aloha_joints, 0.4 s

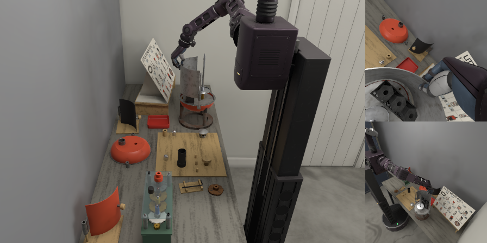R joints 24 103 -67 85 127 -32 -41, 293 -561 338, -25 -4 -97, 96 9 -26, 0, tips 13 33 104, 18 43 106, 4 42 105, -10 38 102, -23 40 91. Torso joints 923. Base. Camera 391 1040 983, -6 -85 -52, -100 6 3
[0.427, 1.790, -1.170, 1.479, 2.224, -0.551, -0.724, 0.00, 0.013, 0.033, 0.104, 0.018, 0.043, 0.106, 0.004, 0.042, 0.105, -0.010, 0.038, 0.102, -0.023, 0.040, 0.091, 0.923, 0.000, 0.000, 0.000]

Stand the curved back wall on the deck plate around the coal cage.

[0.415, 1.711, -1.203, 1.421, 2.220, -0.510, -0.748, 0.00, 0.014, 0.070, 0.079, 0.015, 0.017, 0.090, 0.004, 0.030, 0.097, -0.009, 0.033, 0.099, -0.023, 0.040, 0.091, 0.923, 0.000, 0.000, 0.000]
